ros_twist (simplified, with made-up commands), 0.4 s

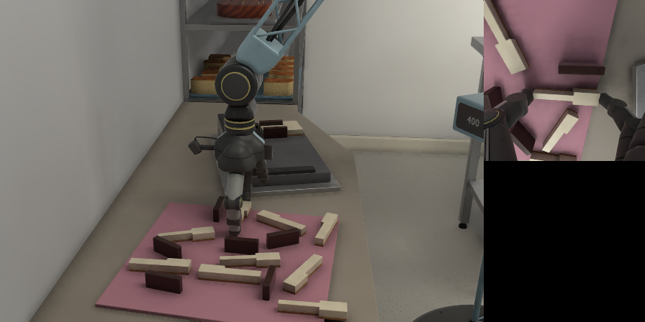R 688 -141 36, -1 -2 -100, -55 -83 2, 105, tips 0 -62 176, 30 126 155, 0 66 179, -30 126 155. Base. Camera 1117 880 610, -36 -85 -39, -92 39 0

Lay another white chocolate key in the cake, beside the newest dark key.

twist: {linear: {x: -0.031, y: -0.037, z: 0.150}, angular: {x: -0.02, y: 0.01, z: -0.14}}
gripper: {position: 0.090}
thumb: {thumb_x: 0.000, thumb_y: 0.000, thumb_z: 0.000}
index: {index_x: 0.000, index_y: 0.000, index_z: 0.000}
middle: {middle_x: 0.000, middle_y: 0.000, middle_z: 0.000}
ring: {ring_x: 0.000, ring_y: 0.000, ring_z: 0.000}
cmd_vel: {linear: {x: 0.000, y: 0.000}, angular: {z: 0.000}}
